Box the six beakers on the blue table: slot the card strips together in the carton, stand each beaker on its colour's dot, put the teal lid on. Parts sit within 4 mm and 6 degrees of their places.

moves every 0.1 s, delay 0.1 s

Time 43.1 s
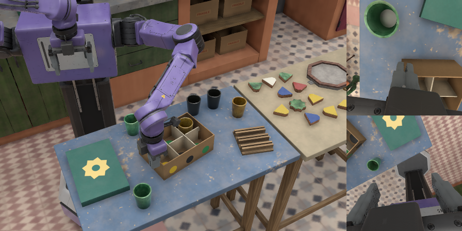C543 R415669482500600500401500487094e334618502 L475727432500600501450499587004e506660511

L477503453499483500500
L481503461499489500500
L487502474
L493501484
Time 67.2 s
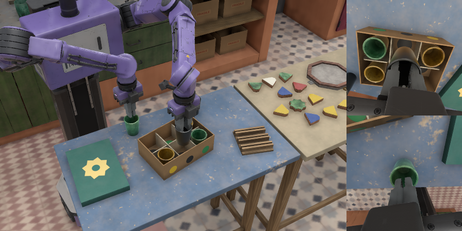C543 R453729496500600500418500442005e382636470 L500715462500600500418500442020e496646545

L500502500
L499508500
L499521501
L499534501
L500545501
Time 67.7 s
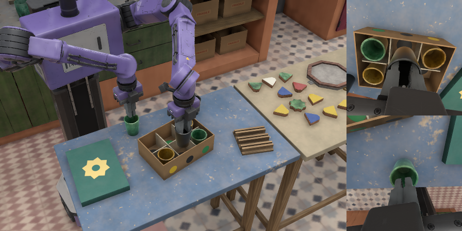C543 R453729496500600500418500442005e382636470 L500719462500600500418500442020e496647544

L500549500e505521493
R500503500 L500542500e504519494
R500507500 L499531500e503515495
R499515501 L499521500e502510497
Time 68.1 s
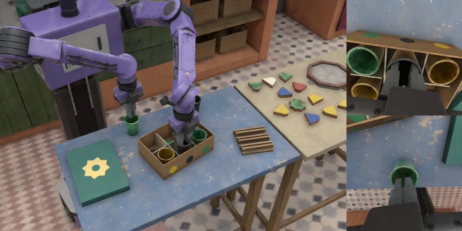C543 R453729495500600500418500442005e382636470 L500733462500600500418500442020e497652542

R499521501 L499514501500500500493
R499522501 L499509501
R500519500
R501513500
